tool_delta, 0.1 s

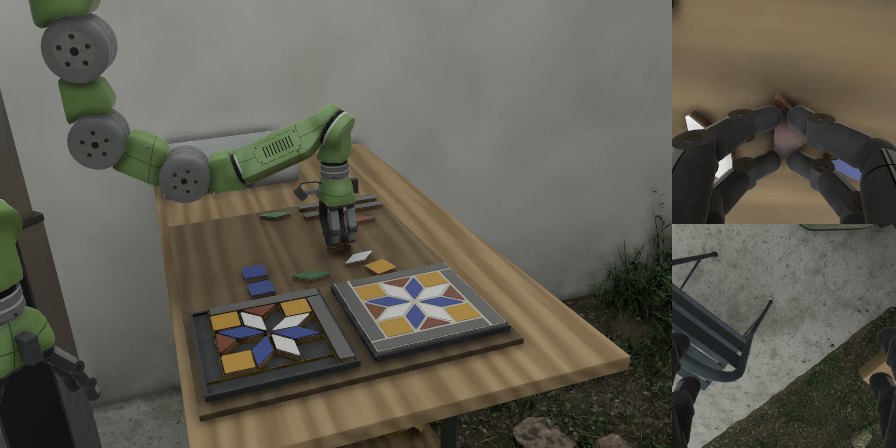R -379 493 569, 0 100 0, 49 0 87, 126, tips 18 -74 147, 18 74 147, -18 74 147, -18 -74 147. L -22 588 1225, 0 100 0, -34 0 94, 3, tips 19 9 146, 18 -9 146, -18 -9 145, -18 10 146. Base. Camera 630, -2 41 91, 100 5 0

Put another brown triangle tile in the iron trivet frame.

R500500500 L505493479500500500497t499494498i500510496m500510496r500488495 B500500500
